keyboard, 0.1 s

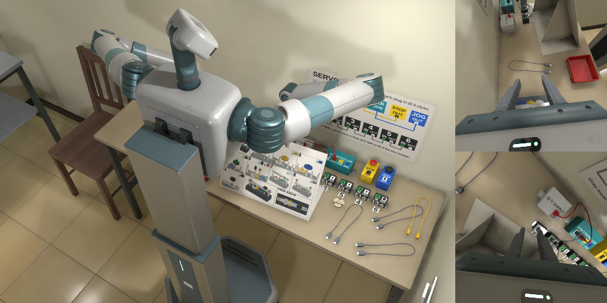R 159 1390 1247, 0 100 -10, 100 0 -1, 34. L -168 1367 1451, 49 82 -31, -54 0 -84, 57. Base. Camera 1528, -6 75 66, 100 8 0

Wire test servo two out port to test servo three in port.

R> a20 f7 w6 k2 e3 j1 z4 L> a1 z3
